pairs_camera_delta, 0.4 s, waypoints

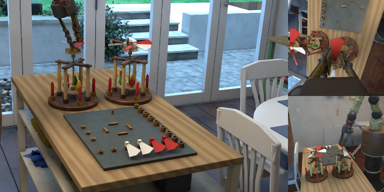R -295 -235 1996, 25 87 41, -77 44 -46, 27. Base. Camera 1561, 5 -94 -33

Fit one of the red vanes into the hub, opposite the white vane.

position x=+1 y=+5 z=+5 rotation rx=-0.1 ry=+0.0 rz=+0.0 grip=-4 | base forward=+0 left=+0 turn_left=+0.0
